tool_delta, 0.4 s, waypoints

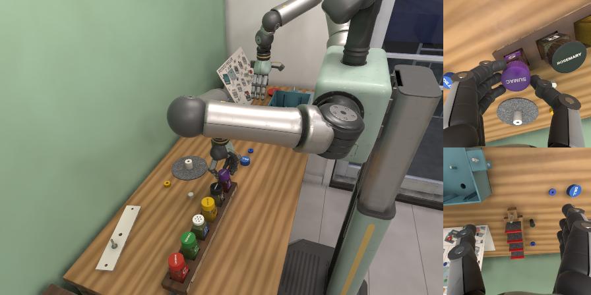R 159 590 1221, -1 100 0, -37 0 -93, 126, tips 0 -75 145, 23 74 147, 0 74 147, -23 74 147. L -32 741 824, 1 100 0, -78 0 -63, 41, tips 0 28 145, 23 -25 146, 0 -30 147, -23 -25 146. Base. Camera 859, -3 60 80, 100 5 0

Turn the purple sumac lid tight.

R500500500500500500500 L499500503500500553483t500485496i500507499m500514497r500507499
